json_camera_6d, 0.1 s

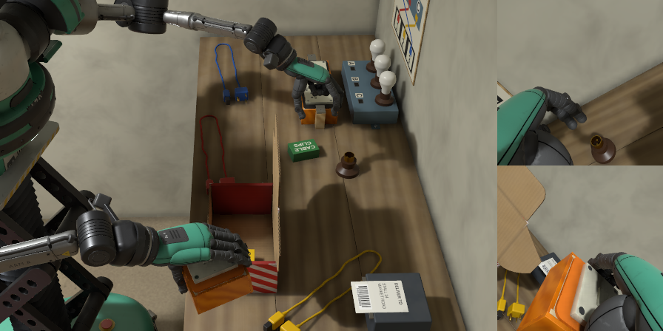R -63 169 1139, 37 66 66, 85 -52 5, 96, tips 15 -6 125, 21 111 121, 3 102 126, -13 104 122, -28 105 101. L 160 -125 1610, 16 86 48, -99 13 9, 58, tips 15 -10 124, 24 -83 125, 7 -83 126, -10 -40 66, -21 -39 59. Base. Camera 1155, 0 -75 -66
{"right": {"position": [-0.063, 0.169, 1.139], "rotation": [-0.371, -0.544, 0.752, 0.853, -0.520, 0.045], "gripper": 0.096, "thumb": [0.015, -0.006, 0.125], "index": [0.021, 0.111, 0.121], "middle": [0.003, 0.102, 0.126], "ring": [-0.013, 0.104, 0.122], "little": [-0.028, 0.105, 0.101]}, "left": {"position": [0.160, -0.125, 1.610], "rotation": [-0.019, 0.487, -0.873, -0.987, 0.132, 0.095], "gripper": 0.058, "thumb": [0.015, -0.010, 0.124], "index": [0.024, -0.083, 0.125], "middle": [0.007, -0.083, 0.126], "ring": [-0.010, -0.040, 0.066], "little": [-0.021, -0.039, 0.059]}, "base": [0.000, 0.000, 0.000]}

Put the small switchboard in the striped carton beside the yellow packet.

{"right": {"position": [-0.063, 0.169, 1.139], "rotation": [-0.372, -0.544, 0.752, 0.853, -0.520, 0.045], "gripper": 0.083, "thumb": [0.013, 0.029, 0.127], "index": [0.021, 0.099, 0.125], "middle": [0.004, 0.085, 0.127], "ring": [-0.013, 0.095, 0.124], "little": [-0.028, 0.105, 0.101]}, "left": {"position": [0.197, -0.096, 1.642], "rotation": [-0.009, 0.617, -0.787, -0.975, 0.169, 0.144], "gripper": 0.058, "thumb": [0.015, -0.010, 0.124], "index": [0.024, -0.083, 0.125], "middle": [0.006, -0.083, 0.126], "ring": [-0.010, -0.041, 0.065], "little": [-0.021, -0.038, 0.059]}, "base": [0.000, 0.000, 0.000]}
